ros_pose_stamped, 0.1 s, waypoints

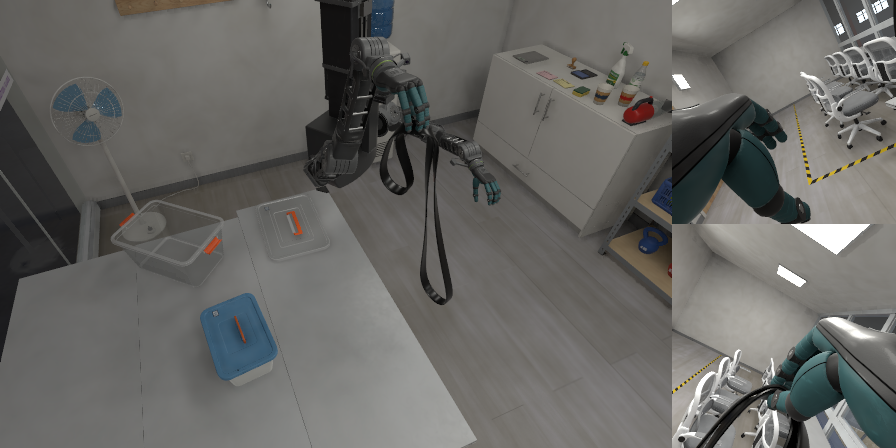R 527 -494 1705, 58 -27 -77, 61 -47 63, 4, tips 18 35 125, 22 55 126, 6 53 126, -12 44 119. L 578 131 1063, 35 -37 -86, -74 45 -50, 72, tips 15 -3 124, 21 -90 126, 4 -90 125, -13 -91 122. Base. Camera 835 -1218 2159, -43 57 -70, 82 58 -3
right_pose: {position: {x: 0.5270, y: -0.4937, z: 1.7050}, orientation: {x: 0.833, y: 0.435, z: 0.208, w: 0.272}}
right_gripper: {position: 0.0039}
right_thumb: {thumb_x: 0.0177, thumb_y: 0.0350, thumb_z: 0.1248}
right_index: {index_x: 0.0223, index_y: 0.0549, index_z: 0.1258}
right_middle: {middle_x: 0.0065, middle_y: 0.0529, middle_z: 0.1259}
right_ring: {ring_x: -0.0120, ring_y: 0.0438, ring_z: 0.1193}
left_pose: {position: {x: 0.5780, y: 0.1311, z: 1.0631}, orientation: {x: -0.461, y: 0.847, z: -0.255, w: 0.070}}
left_gripper: {position: 0.0723}
left_thumb: {thumb_x: 0.0148, thumb_y: -0.0031, thumb_z: 0.1245}
left_index: {index_x: 0.0210, index_y: -0.0904, index_z: 0.1256}
left_middle: {middle_x: 0.0037, middle_y: -0.0903, middle_z: 0.1254}
left_ring: {ring_x: -0.0127, ring_y: -0.0910, ring_z: 0.1218}
base: {forward: 0.0000, left: 0.0000, turn_left: 0.000}

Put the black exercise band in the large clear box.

right_pose: {position: {x: 0.5274, y: -0.4940, z: 1.7054}, orientation: {x: 0.833, y: 0.436, z: 0.208, w: 0.271}}
right_gripper: {position: 0.0000}
right_thumb: {thumb_x: 0.0198, thumb_y: 0.0732, thumb_z: 0.1052}
right_index: {index_x: 0.0194, index_y: 0.0342, index_z: 0.1157}
right_middle: {middle_x: 0.0047, middle_y: 0.0415, middle_z: 0.1196}
right_ring: {ring_x: -0.0120, ring_y: 0.0444, ring_z: 0.1190}
left_pose: {position: {x: 0.5780, y: 0.1311, z: 1.0631}, orientation: {x: -0.461, y: 0.849, z: -0.251, w: 0.070}}
left_gripper: {position: 0.0721}
left_index: {index_x: 0.0209, index_y: -0.0901, index_z: 0.1255}
left_middle: {middle_x: 0.0037, middle_y: -0.0904, middle_z: 0.1254}
base: {forward: -0.0007, left: -0.0025, turn_left: -0.039}
